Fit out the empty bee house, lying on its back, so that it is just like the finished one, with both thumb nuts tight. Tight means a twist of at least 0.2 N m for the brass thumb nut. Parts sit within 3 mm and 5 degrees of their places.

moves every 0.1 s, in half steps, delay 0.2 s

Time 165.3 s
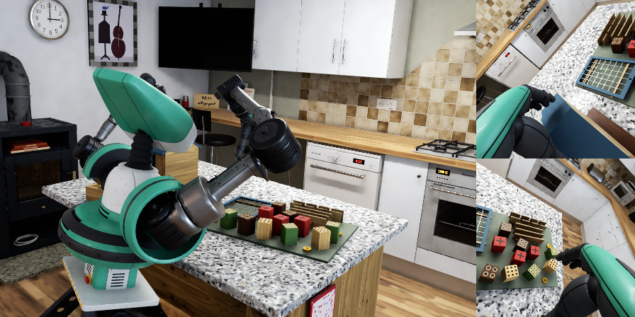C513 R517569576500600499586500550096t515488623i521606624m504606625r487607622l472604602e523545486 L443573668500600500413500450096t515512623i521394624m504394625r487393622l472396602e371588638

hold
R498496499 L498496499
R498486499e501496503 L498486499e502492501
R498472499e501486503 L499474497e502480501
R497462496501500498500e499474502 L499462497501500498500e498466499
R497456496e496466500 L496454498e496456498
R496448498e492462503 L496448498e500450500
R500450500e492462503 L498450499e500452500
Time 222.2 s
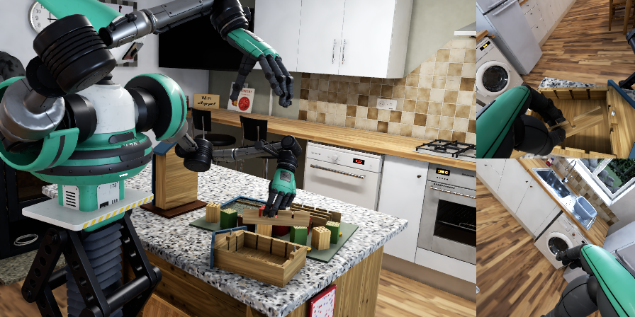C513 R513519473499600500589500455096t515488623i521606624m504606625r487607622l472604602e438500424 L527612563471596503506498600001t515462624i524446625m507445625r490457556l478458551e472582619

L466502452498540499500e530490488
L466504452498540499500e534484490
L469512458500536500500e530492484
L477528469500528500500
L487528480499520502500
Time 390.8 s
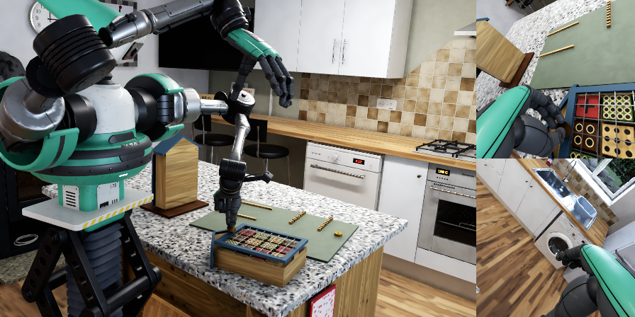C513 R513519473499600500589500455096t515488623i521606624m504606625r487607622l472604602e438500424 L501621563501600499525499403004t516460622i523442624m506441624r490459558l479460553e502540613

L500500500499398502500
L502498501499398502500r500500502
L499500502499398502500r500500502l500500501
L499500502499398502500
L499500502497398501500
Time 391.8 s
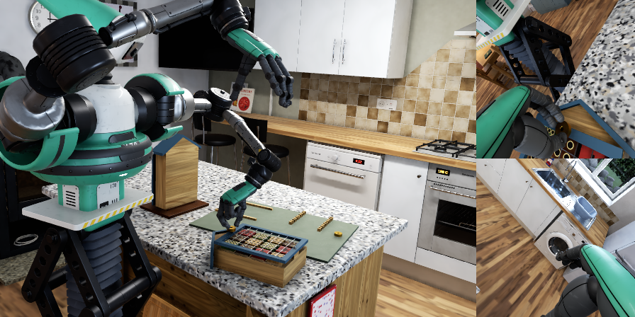C513 R513518473500600500589500455096t515488623i521606624m504606625r487607622l472604602e438500424 L501622564500600499595501530014t515468624i523439625m506440624r490460566l478461559e485540629

L504510502501614498500m501497502e567496444
L504510502501618498500m501496503
L504508502501618498500t498500500m501495503
L502508501503616499500i501501500m500495503
L504508502503616499500m500494504
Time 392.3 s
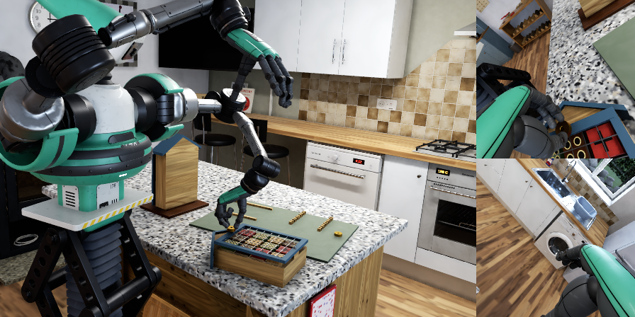C513 R513519473499600500589500455096t515488623i521606624m504606625r487607622l472604602e438500424 L501622563500600499585499447013t516468624i523438625m506441623r490460566l478461559e499540617

L504506502501612498500e520498472
L504500500501586498500t499500500m501493505
L503494499501554498500m501492505
L504494502503528499500i499500500m501492504
hold
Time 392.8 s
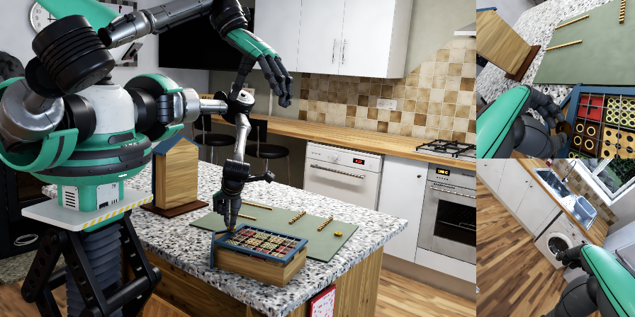C513 R513519473500600500589500455096t515488623i521606624m504606625r487607622l472604602e438500424 L501622563500600499513499401014t514468624i524439625m506440625r490460566l478461559e502539612

Lt501500500m500498500
Lm500504498
L499498497500494500500
L498498499500458500500m500504498
L500500500500420500500
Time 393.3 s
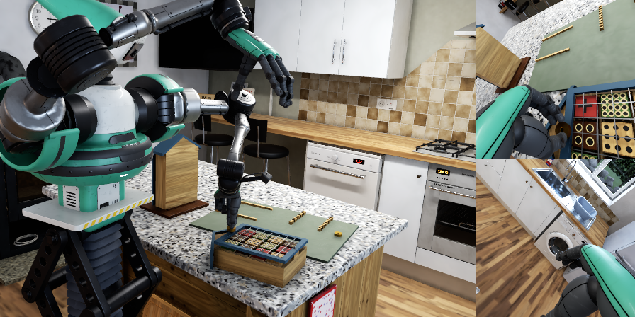C513 R513519473499600500589500455096t515488623i521606624m504606625r487607622l472604602e438500424 L501621564500600500505500400016t515468624i523439625m507436627r490460566l478461559e503539612

L502500501500402500500
L502500501499398502500
L500500500497398501500e473496532
L500500500498398499500
L499498502500398500500
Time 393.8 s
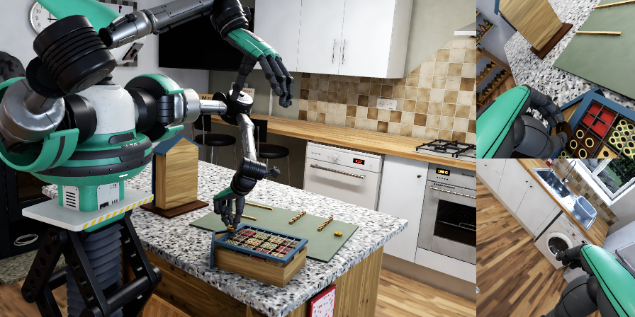C513 R513519473499600500589500455096t515488623i521606624m504606625r487607622l472604602e438500424 L501621563500600500573500431014t515468624i523439625m507439625r490460566l478461559e499540617

L499500502499398502500
L499500502497398501500
L501502503497408501500
L499508502
L500514500500506500500
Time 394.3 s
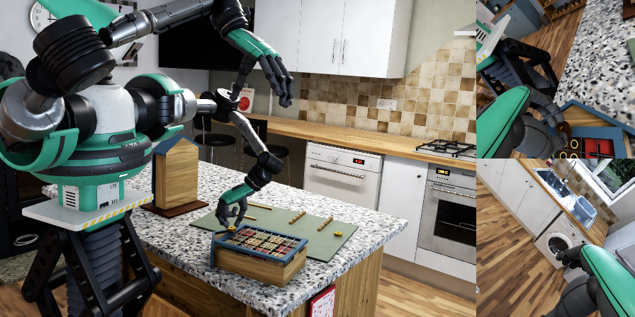C513 R513519473499600500589500455096t515488623i521606624m504606625r487607622l472604602e438500424 L501621564500600500598500518014t515468624i523439625m507439625r490460566l478461559e485540629

L501512498501558498500
L503510499501596498500m500498502
L502508501501614498500t499500500e565498445
L502508501501616498500m500496503e559496442
L502508501503616499500t498500500m500495504e552494448
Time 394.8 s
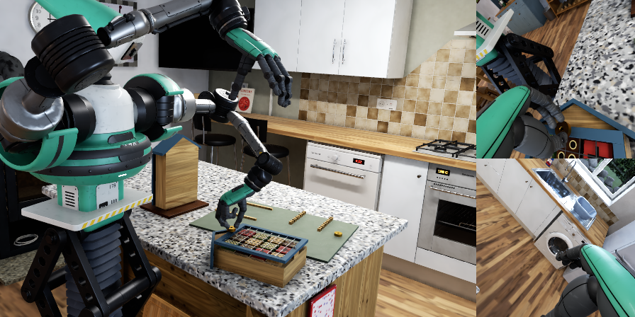C513 R513519473500600500589500455096t515488623i521606624m504606625r487607622l472604602e438500424 L501622563500600499599500485013t516468624i523438625m506442623r490460566l478461559e494540622

L502508501503618499500m500494504
L502508501501618498500t498500500m500493504
L503506499501612498500i501501500m501492505
L503500499503584499500i501502500m501491505
L502494501503546499500i500502500m501491505
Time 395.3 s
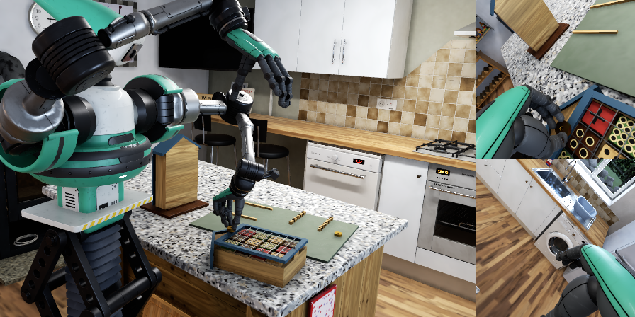C513 R513518473500600500589500455096t515488623i521606624m504606625r487607622l472604602e438500424 L501622563500600499538499407013t515468624i524438625m506442623r490460566l478461559e502540613

L504494502500486500500t501500500m501491504
L502498501500432500500i499500500e496498505
L502500501500404500500i500499500m500499500
L502498501500398500500m499505498
L499500502499398502500m499506497
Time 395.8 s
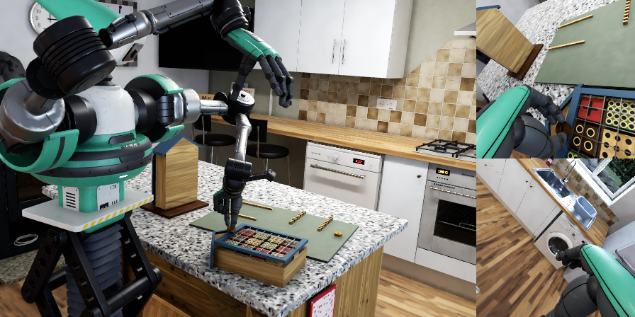C513 R513518473499600500589500455096t515488623i521606624m504606625r487607622l472604602e438500424 L501621563500600500542500409017t515468624i524439626m507433628r490460566l478461559e501539614

L499500502499398502500m500504498
L499500502499398502500
L502500501497398501500
L502500501498398499500
L499500502500408500500
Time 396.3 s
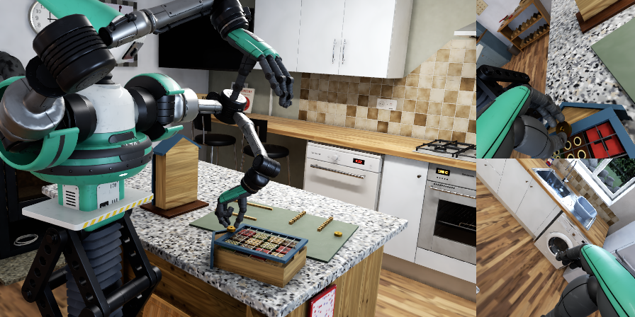C513 R513519473499600500589500455096t515488623i521606624m504606625r487607622l472604602e438500424 L501621563500600500598500481014t515468624i524439626m506438626r490460566l478461559e491540624

L497506501
L497514501500506500500
L501512498500560500500
L503510499501596498500e564502451
L503510499501612498500m500497502e565498445
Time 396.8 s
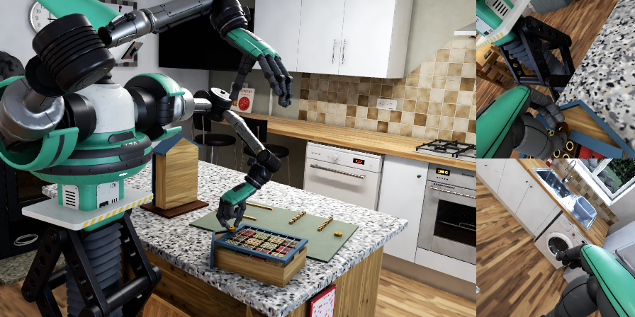C513 R513518473500600500589500455096t515488623i521606624m504606625r487607622l472604602e438500424 L501622564500600500598500522013t515468624i524439626m506441624r490460566l478461559e488540627

L504508502501616498500m500496503e559496444
L502508501500618500500t498501501m500495504e550496447
L502508501503618499500t497501501
L502508501503616499500i499501500m501494504
L503508499503610499500m501493504
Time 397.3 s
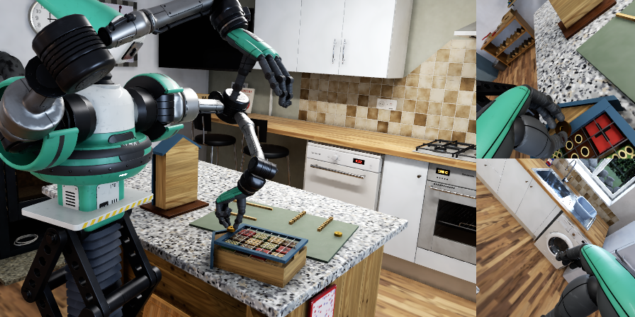C513 R513519473500600500589500455096t515488623i521606624m504606625r487607622l472604602e438500424 L501622563500600499571499430012t516467624i524438626m506442623r490460566l478461559e501539615

L503500499501586498500t497502500i500501499
L503494499501548498500m501493504
L504494502500486500500t500501500m501493504
L502498501500430500500m500495502e497494505
L502500501500404500500t502499500i500500501m500501499
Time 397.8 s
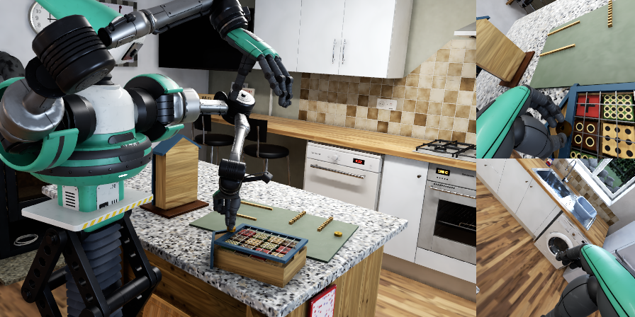C513 R513519473499600500589500455096t515488623i521606624m504606625r487607622l472604602e438500424 L501621563500600500512499401016t513469625i524439625m507437627r490460566l478461559e502539613

L502500501499398502500m499504498
L500498500499398502500m500504498
L499498502499398502500
L499500502499398502500m500502499
L501500503499398502500
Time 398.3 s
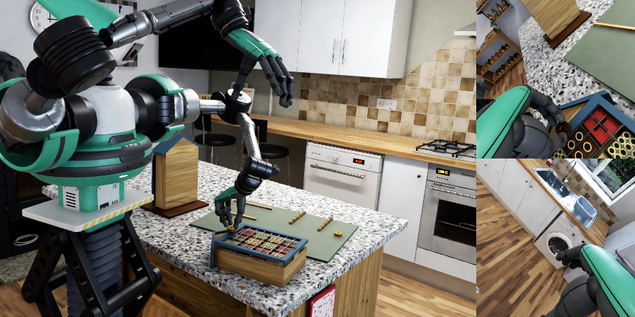C513 R513519473499600500589500455096t515488623i521606624m504606625r487607622l472604602e438500424 L501621563500600500584500446015t515468625i524439626m507438626r490460566l478461559e497540619

L499500502499398502500
L500502500498408499500
L499508502
L500514500500504500500
L500512500500558500500e547496467
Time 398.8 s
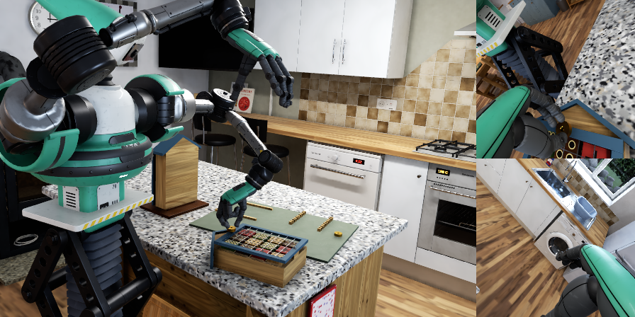C513 R513519473499600500589500455096t515488623i521606624m504606625r487607622l472604602e438500424 L501622564500600500595500530014t515468625i524439626m506439625r490460566l478461559e484540630

L503510499501596498500m500498502e564496451
L504510500501614498500e568494442
L502510501503618499500t498500499m500496502
L502508501503618499500m500496503
L502508501501618498500m501496503
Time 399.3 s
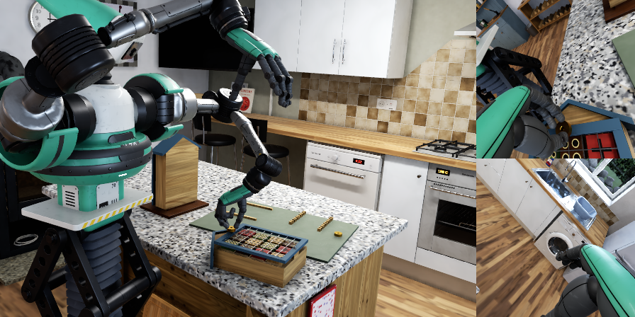C513 R513519473499600500589500455096t515488623i521606624m504606625r487607622l472604602e438500424 L501622563500600499594500465013t517467625i524438626m506441624r490460566l478461559e497539619

L502508501501616498500i500501499m501495504
L504506500501612498500t499500500m501494504e521494475
L504500500503586499500m501493504
L504494500503554499500m501492504
L504494500501528498500t501500501m500492504
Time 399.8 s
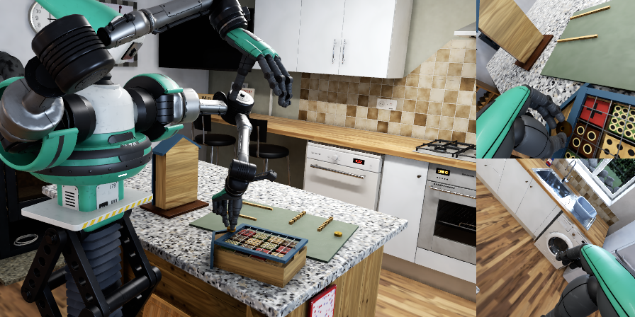C513 R513519473500600500589500455096t515488623i521606624m504606625r487607622l472604602e438500424 L500622563500600499521499402013t514468624i524438625m506441624r490460566l478461559e503539612

hold
Lt501500500m500501499
Lm500504498
Lm500504498
hold
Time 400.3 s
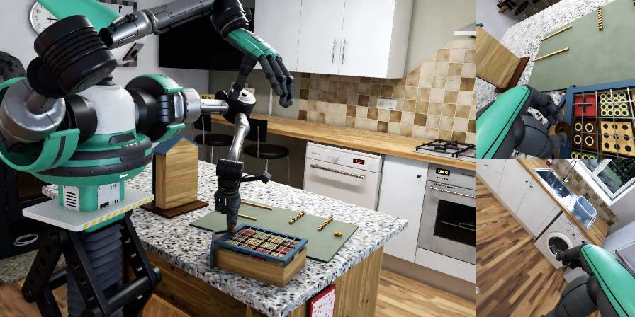C513 R513519473499600500589500455096t515488623i521606624m504606625r487607622l472604602e438500424 L501621563501600499504499400016t515468624i524439625m507435627r490460566l478461559e503539612

L500498500501492503500m500502499
L500498500501478503500
L502500501501456503500
L502500501500428500500
L500500500500410500500
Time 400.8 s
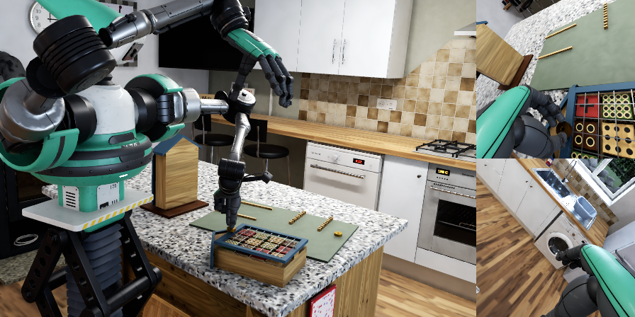C513 R513519473499600500589500455096t515488623i521606624m504606625r487607622l472604602e438500424 L501621563500600500515500401014t515468624i524439625m507439625r490460566l478461559e503539612

L499500502500404500500
L499500502500404500500e475500528
L499500502499406502500
L502500501499406502500
L502502501500406500500
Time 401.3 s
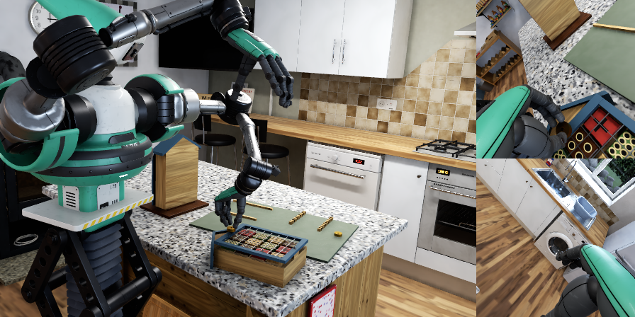C513 R513518473499600500589500455096t515488623i521606624m504606625r487607622l472604602e438500424 L501621563500600500583501445014t515468624i524439625m507439625r490460566l478461559e497539618

L500500500500404500500
L499500502500404500500
L499504502500432500500
L499510502498482499500
L498512499498534499500
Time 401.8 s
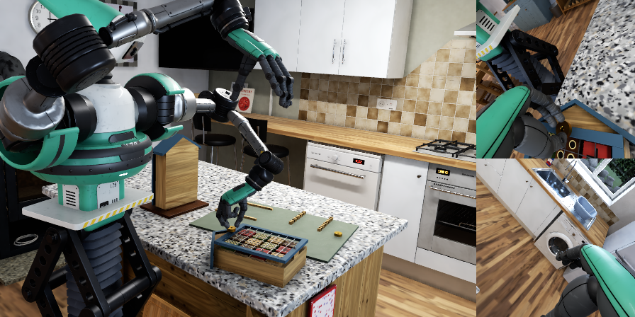C513 R513519473499600500589500455096t515488623i521606624m504606625r487607622l472604602e438500424 L501622564499600501596501527014t515468624i524439625m507439625r490460566l478461559e485540629

L501512498500580500500m500499501
L503510499500606500500m500497502e569498445
L503508499500616500500m500496503
L502508501501618498500t497500500m500495503
L500508500501618498500t497501501m500495504
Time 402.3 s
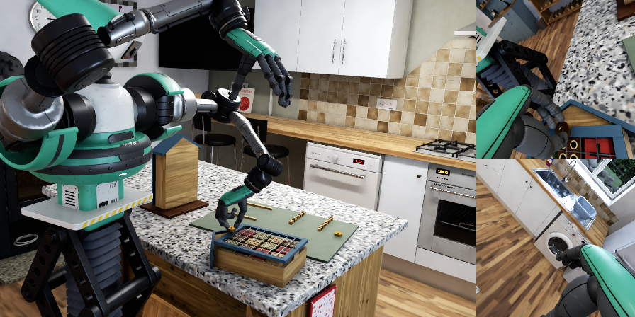C513 R513519473500600500589500455096t515488623i521606624m504606625r487607622l472604602e438500424 L501623563499600499597501476012t517467624i524439625m506441623r490460566l478461559e496539620

L502508501500616500500t497501501i500500501m500494504
L502508501500616500500m501493505e526496464
L502504501501600498500m501492505
L502496501501570498500m501491505
L502494501502520501500m501491504
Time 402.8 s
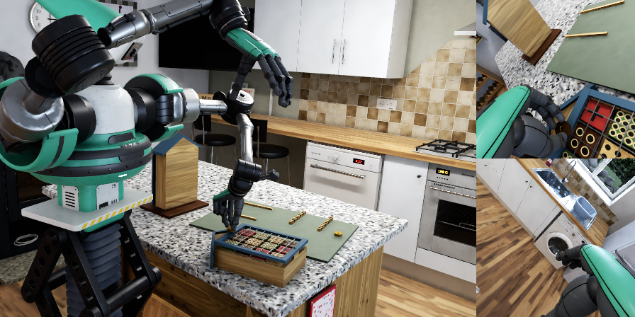C513 R513518473500600500589500455096t515488623i521606624m504606625r487607622l472604602e438500424 L501622563499600499529499404013t514468625i524438626m506442624r490460566l478461559e503539612

L502496501502492501500t501500499m501491503
Li500500499m500496501
Lm500503498
L500498500m499506497
L498498499500496500500
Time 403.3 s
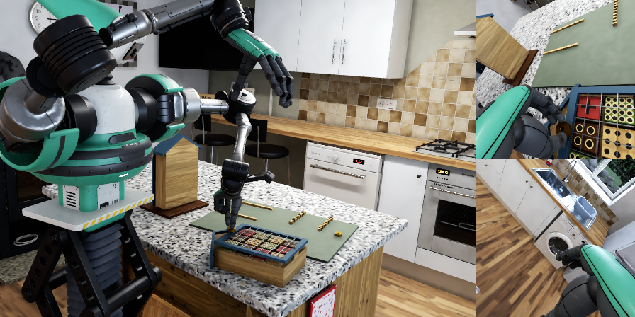C513 R513519473499600500589500455096t515488623i521606624m504606625r487607622l472604602e438500424 L501622563499600500517500401017t515468624i524439625m507433628r490460566l478461559e503539612

L499498502500482500500
L499498502500462500500
L501500503500428500500
L502500501500402500500
L500500500500390500500
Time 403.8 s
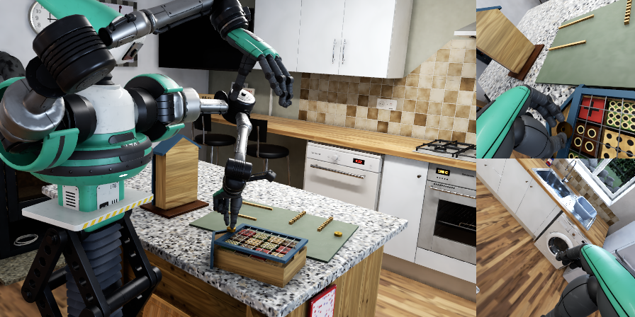C513 R513519473499600500589500455096t515488623i521606624m504606625r487607622l472604602e438500424 L501621563500600500536500407015t515468624i524439625m506438625r490460566l478461559e502539613

L500500500500388500500
L499500502499388502500
L499500502499390502500
L499500502500390500500
L500502500500406500500
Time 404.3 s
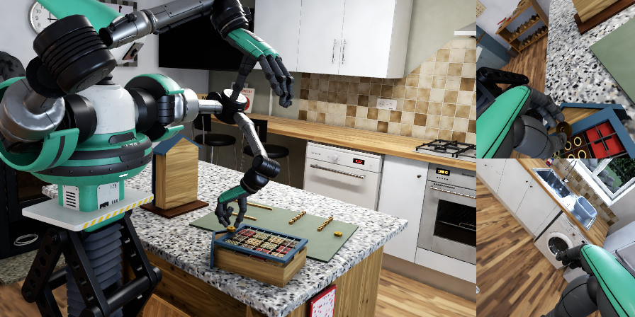C513 R513519473499600500589500455096t515488623i521606624m504606625r487607622l472604602e438500424 L501621564499600500598501481015t515468624i524439625m506438625r490460566l478461559e492540624

L500510500498456499500
L500514500498514499500
L500510500498568499500
L502508501501600498500e567494448
L502508501501614498500m501497502e567492441
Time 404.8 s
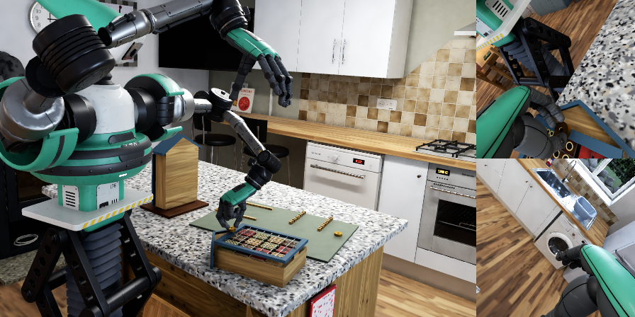C513 R513518473500600500589500455096t515488623i521606624m504606625r487607622l472604602e438500424 L501622564499600500598501520014t515468624i524439625m506440624r490460566l478461559e488541627

L502508501501616498500t499499501m501496503
L501506503502616501500t499499501
L501506503500618500500m501495504
L501506503501618498500m501494504
L502504501501606498500m501494504e519496476
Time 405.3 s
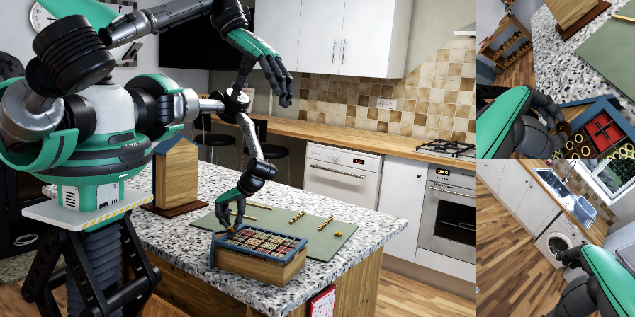C513 R513519473500600500589500455096t515488623i521606624m504606625r487607622l472604602e438500424 L501622563499600499569500428013t516468625i524438625m506441623r490460566l478461559e501539615

L502498501500578500500t499500500m501493505
L502492501500536500500m501493504
L504494502503474499500m500493503
L502498501502424501500
L500500500502402501500m499502498
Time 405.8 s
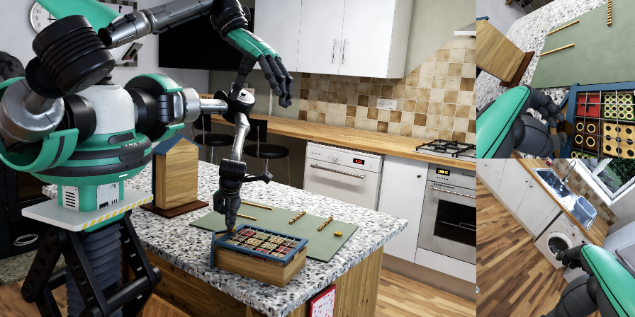C513 R513519473499600500589500455096t515488623i521606624m504606625r487607622l472604602e438500424 L501621563499600499514499401015t515467625i524439625m507436628r490460566l478461559e502539612

L500500500500398500500m500504497
L502500501500398500500e473498533
L501500503500398500500
L499500502500398500500
L499500502499398502500
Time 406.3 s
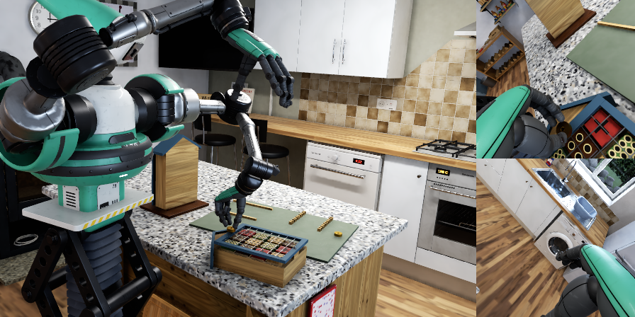C513 R513519473499600500589500455096t515488623i521606624m504606625r487607622l472604602e438500424 L501622564500600500586500449014t515467625i524439625m507438625r490460566l478461559e497539619

L500500500499398502500
L500502500500414500500
L499508502498462499500
L500512500498516499500
L500510500500566500500
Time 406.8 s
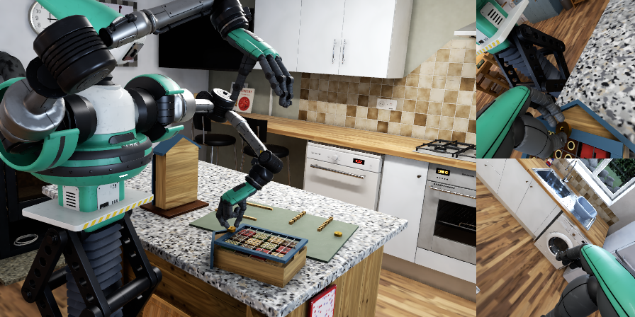C513 R513519473499600500589500455096t515488623i521606624m504606625r487607622l472604602e438500424 L501622564499600500595501531014t515467625i524439625m507438625r490460566l478461559e484540630

L500508500501600498500t500500499e566498448
L500508500501614498500m500499502e567494441
L502508501500618500500m500498503e559492444
L502508501500618500500
L502508501501616498500m500496504
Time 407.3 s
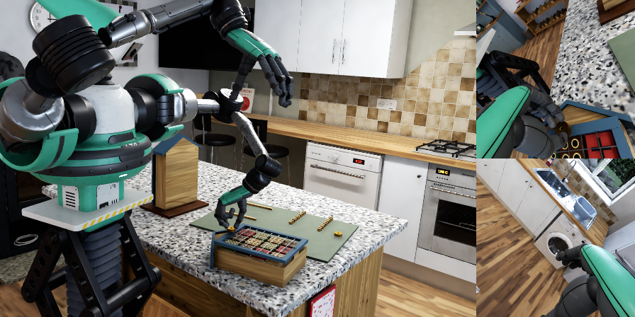C513 R513519473499600500589500455096t515488623i521606624m504606625r487607622l472604602e438500424 L501623563500600500592500462013t516468624i524438625m506441623r490460566l478461559e497539618

L502508501501616498500t498500500m500495504
L504504502501608498500m500494504
L504498502502578501500m500492504
L502492501m501491504e504492495
L502494501502474501500t501500501m501492504e503490499
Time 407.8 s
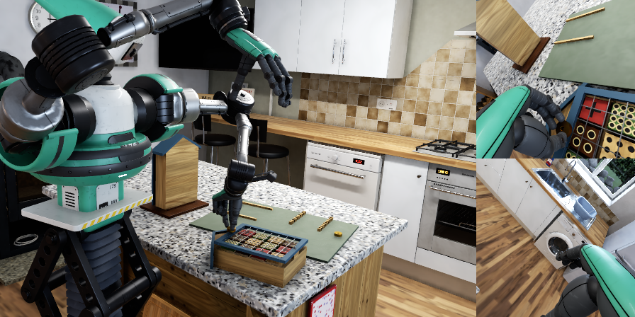C513 R513519473500600500589500455096t515488623i521606624m504606625r487607622l472604602e438500424 L500622563500600499519499402012t514467624i524438625m506443624r490460566l478461559e502539612

L502498501501424498500m501497501
L500498500500402500500t501500500m500503498
L500498500500398500500m500504497
L500500500500398500500
L499500502499398502500
